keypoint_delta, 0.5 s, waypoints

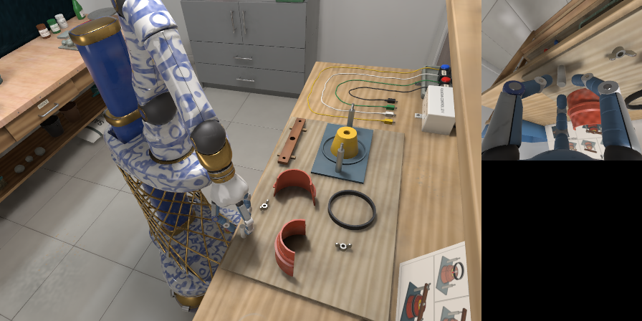R -75 655 442, 17 96 -24, 98 -15 11, 36, tips 0 -25 147, 23 13 146, -22 13 147. Base. Camera 1572, -8 70 71, 99 12 0

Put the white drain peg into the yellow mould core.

R500516501523496502476503497t500512500i489494500m511494500 B500500500
